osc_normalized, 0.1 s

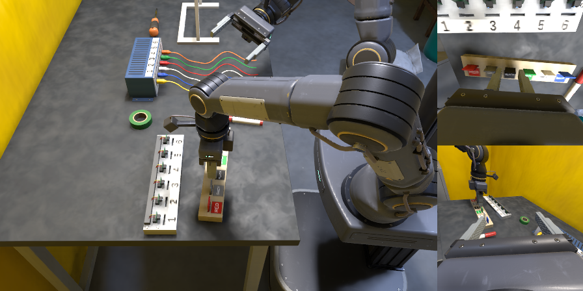R 441 -177 979, 55 82 -15, 81 -49 31, 110. L 457 139 855, 0 0 -100, 1 -100 0, 36. Camera 393 639 1517, 7 -65 -76, -99 -10 0

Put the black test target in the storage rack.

[0.000, 0.000, 0.000, 0.000, 0.000, 0.000, -1.00, -0.010, -0.001, 0.065, 0.000, 0.000, 0.000, 0.35]
